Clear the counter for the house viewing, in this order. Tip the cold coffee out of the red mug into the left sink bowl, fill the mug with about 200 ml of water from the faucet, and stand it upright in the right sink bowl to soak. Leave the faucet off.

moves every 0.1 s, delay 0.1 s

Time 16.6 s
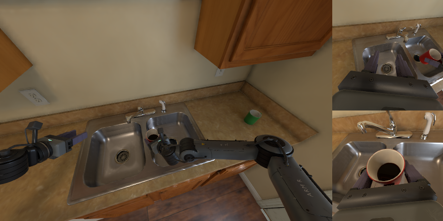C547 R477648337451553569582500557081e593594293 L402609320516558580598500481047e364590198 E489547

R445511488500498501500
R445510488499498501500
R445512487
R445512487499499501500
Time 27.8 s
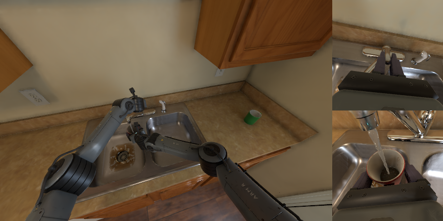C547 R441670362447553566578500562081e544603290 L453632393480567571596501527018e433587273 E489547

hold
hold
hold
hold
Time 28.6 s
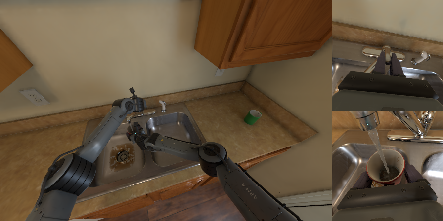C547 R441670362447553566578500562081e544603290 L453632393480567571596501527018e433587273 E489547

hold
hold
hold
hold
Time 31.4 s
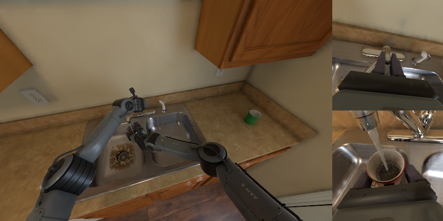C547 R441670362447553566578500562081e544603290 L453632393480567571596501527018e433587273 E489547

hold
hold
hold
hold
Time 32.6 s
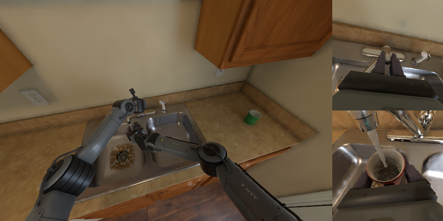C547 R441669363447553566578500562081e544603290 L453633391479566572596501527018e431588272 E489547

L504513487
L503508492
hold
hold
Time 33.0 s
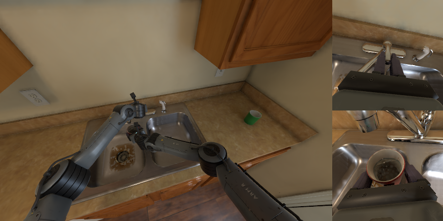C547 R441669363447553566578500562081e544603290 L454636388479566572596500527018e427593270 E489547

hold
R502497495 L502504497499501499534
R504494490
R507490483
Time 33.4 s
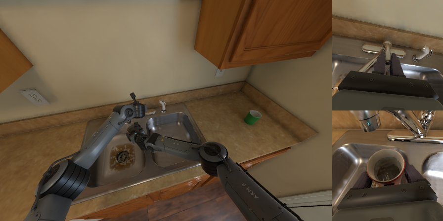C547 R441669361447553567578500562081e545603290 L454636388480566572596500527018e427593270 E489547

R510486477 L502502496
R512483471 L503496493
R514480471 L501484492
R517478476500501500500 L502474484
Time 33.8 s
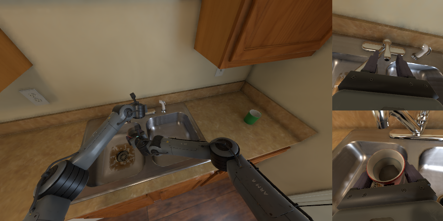C547 R446663351447553566578500562081e554600294 L455635386481567572597500526052e426593270 E489547

R522479482500502500500 L502469476500500500500e485506494
R529480491500503500500 L496470470501502501500
R535482499500504500500 L487474466502504501500
R538486508500504500500e532489501 L476479464503506500500
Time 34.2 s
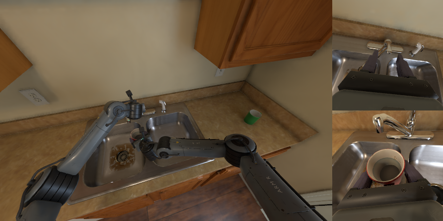C547 R457654344450553568581500559081e568597296 L454622374482566573597500524052e418595267 E489547

R539492515500505500500 L469485463504507500500
R540497520501505500500 L466488463504508501500
R540500522501505501500 L467489463504508501500
R538502523500505501500 L468488464504508501500
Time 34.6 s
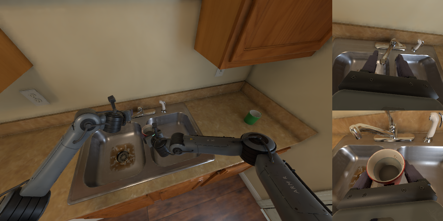C547 R474652350455553572584500554081e581594296 L441615358490561579599500513052e400601255 E489547

R534505524500505500500 L470489467504508501500e464504461
R525512525500505500500 L477492475503506500500
R517519527500504500500 L485495484502504500500
R508525528501503500500 L493497493
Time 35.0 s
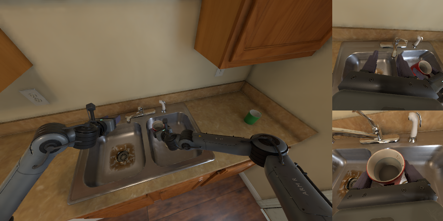C547 R487656361460553574588501547081e589593294 L430611345497556583600500503052e384602239 E489547

R501530528501503500500
R498535523500503500500 L500500500
R498536519
R498538514
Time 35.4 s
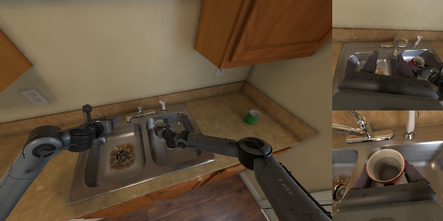C547 R488671373463553576590500543081e582599294 L429611343498556583600500502052e382602236 E489547

R498539510
R498537506
R498533504
R499527502
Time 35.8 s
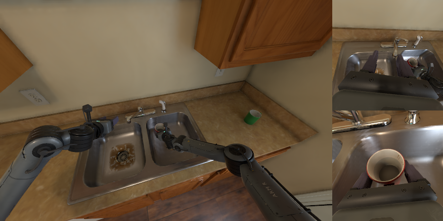C547 R487687377463553576590500543081e571608291 L429611343498556583600500502052e382602236 E489547

R499521501
R499515501
R499510500
R500505500
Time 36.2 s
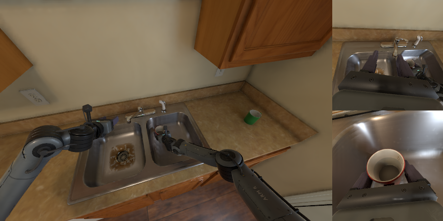C547 R487696378463553576590500543081e564614288 L429611343498556583600500502052e382602236 E489547

R500503500
hold
hold
R501502500500500500513
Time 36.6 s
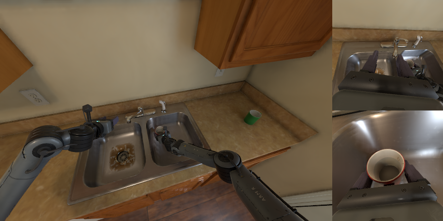C547 R487697378463553577590500543081e563615287 L429611343498556583600500502052e382602236 E489547

hold
hold
hold
hold
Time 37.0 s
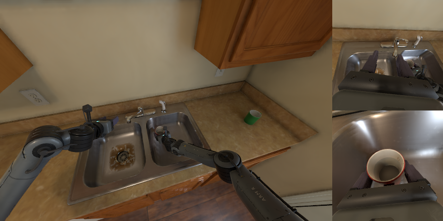C547 R487697378463553577590500543087e563615287 L429611343498556583600500502052e382602236 E489547

hold
R500499499
R501497496
R504493492
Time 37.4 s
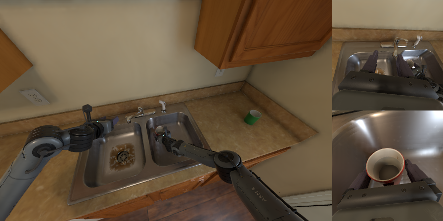C547 R487697377463553577590500543094e563615287 L429611343498556583600500502052e382602236 E489547

R507488485
R511482479e532485508
R512475477
R511468477
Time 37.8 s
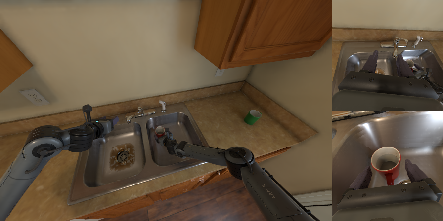C547 R491691370463553577590500543094e573611290 L429611343498556583600500502052e382602236 E489547

R510463478
R511460479
R514460477
R517462475
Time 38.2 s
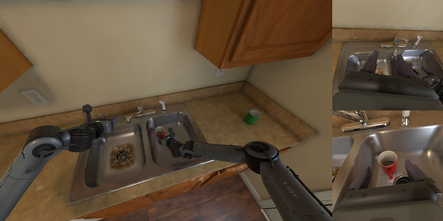C547 R496674360463553577590500543094e589602291 L429611343498556583600500502052e382602236 E489547

R519466475 L500500500
R519471477
R514478482
R509486488
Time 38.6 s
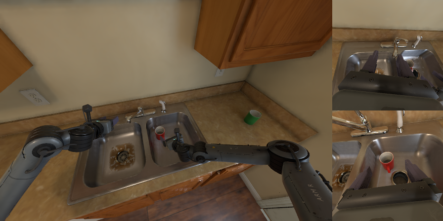C547 R505660348463553577590500543094e606594288 L429611343498556583600500502052e382602236 E489547

R504493495
hold
hold
hold
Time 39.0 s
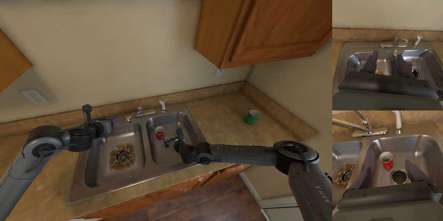C547 R506658347463553577590500543094e607593287 L429611343498556583600500502052e382602236 E489547

hold
hold
R500501500
hold
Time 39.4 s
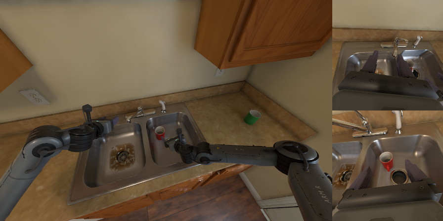C547 R506658347463553577590500543094e607593287 L429611343498556583600500502052e382602236 E489547

hold
hold
hold
hold
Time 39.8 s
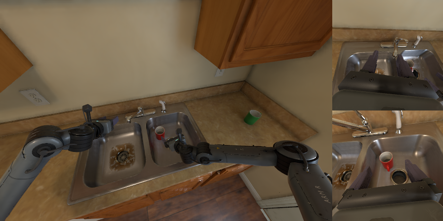C547 R506658347463553577590500543094e607593287 L429611343498556583600500502052e382602236 E489547

hold
hold
hold
hold
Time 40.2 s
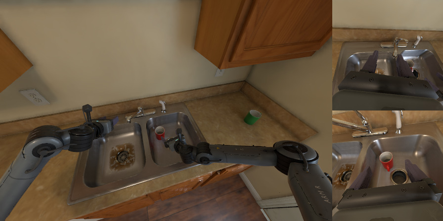C547 R506658347463553577590500543094e607593287 L429611343498556583600500502052e382602236 E489547

hold
hold
hold
hold
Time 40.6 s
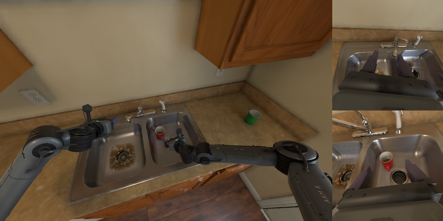C547 R506658347463553577590500543094e607593287 L429611343498556583600500502052e382602236 E489547

hold
hold
hold
hold
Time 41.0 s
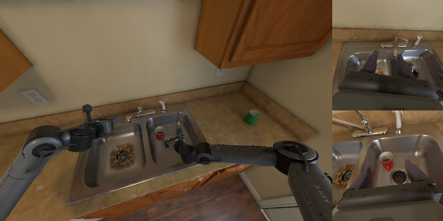C547 R506658347463553577590500543094e607593287 L429611343498556583600500502052e382602236 E489547

done
